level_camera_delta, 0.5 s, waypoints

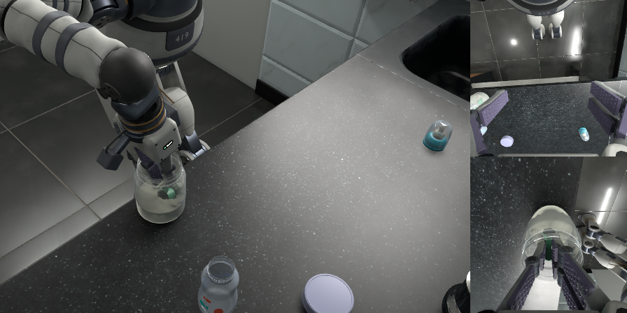R -63 575 532, 17 97 18, -73 0 68, 9. L 66 365 905, 0 100 -1, 73 0 68, 120. Camera 655, 6 70 71, 100 -9 0

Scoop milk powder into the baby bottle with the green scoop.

R496502496483500516491 L500500500
